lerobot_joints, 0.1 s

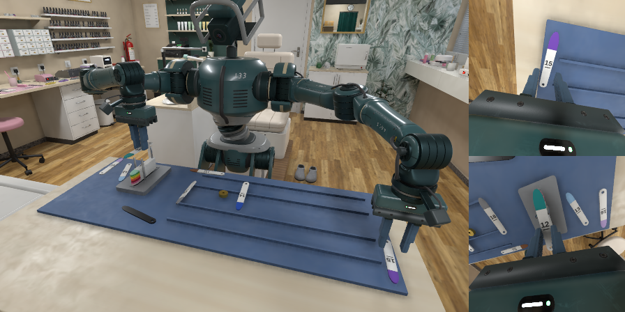R joints 97 42 -83 105 -82 100 -110, 438 -164 127, 0 0 -100, -9 -100 -1, 17. L joints 96 41 -109 28 -75 87 162, 580 511 46, -1 0 -100, -7 -100 0, 30. Torso joints 352. Base. Camera 1073 310 442, -87 -25 -43, -27 96 0
{"right_j1.pos": 97.1, "right_j2.pos": 42.1, "right_j3.pos": -82.7, "right_j4.pos": 105.1, "right_j5.pos": -81.6, "right_j6.pos": 99.9, "right_j7.pos": -110.4, "right_grip.pos": 15, "left_j1.pos": 95.7, "left_j2.pos": 41.1, "left_j3.pos": -108.9, "left_j4.pos": 28.0, "left_j5.pos": -75.0, "left_j6.pos": 87.3, "left_j7.pos": 161.8, "left_grip.pos": 27, "t1.pos": 351.8, "forward.pos": 0.0, "left.pos": 0.0, "turn_left.pos": 0.0}

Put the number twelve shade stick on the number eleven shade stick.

{"right_j1.pos": 96.4, "right_j2.pos": 42.2, "right_j3.pos": -82.6, "right_j4.pos": 106.1, "right_j5.pos": -82.1, "right_j6.pos": 99.6, "right_j7.pos": -114.3, "right_grip.pos": 0, "left_j1.pos": 95.7, "left_j2.pos": 41.1, "left_j3.pos": -108.9, "left_j4.pos": 28.1, "left_j5.pos": -75.0, "left_j6.pos": 87.3, "left_j7.pos": 161.8, "left_grip.pos": 27, "t1.pos": 351.9, "forward.pos": 0.0, "left.pos": 0.0, "turn_left.pos": 0.0}
